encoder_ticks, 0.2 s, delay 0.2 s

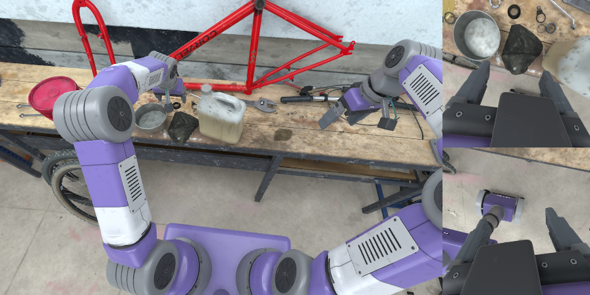R joints 16 13 10 89 -12 75 -24, 443 -281 371, 5 18 -98, 35 -93 -15, 89. L joints -6 35 -11 87 -30 41 18, 585 255 244, 32 12 -94, 8 -99 -10, 80. Torso joints 328. Camera 35 8 889, 48 5 -87, 11 -99 0
2226,2198,2158,3058,1910,2898,1775,89,1981,2444,1922,3041,1712,2511,2250,80,328

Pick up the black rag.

2244,2142,2105,3047,1846,2958,1875,92,1955,2468,1875,3060,1744,2466,2423,80,328
